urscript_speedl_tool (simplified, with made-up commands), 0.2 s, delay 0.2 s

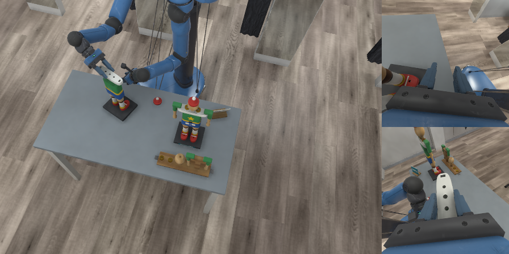R -354 1294 945, 67 56 -48, -58 0 -81, 41. L -317 1513 1078, -59 70 41, 58 0 82, 42. Base. Camera 1637, 5 89 45, 100 -5 0

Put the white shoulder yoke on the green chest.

right: speedl(in_tool([-0.019, 0.003, 0.012, 0.00, 0.00, 0.00]), a=5)
right: rq_move(171)
left: speedl(in_tool([0.000, 0.000, 0.000, 0.00, 0.00, 0.00]), a=5)
left: rq_move(142)
set_base([0.000, 0.000, 0.00])
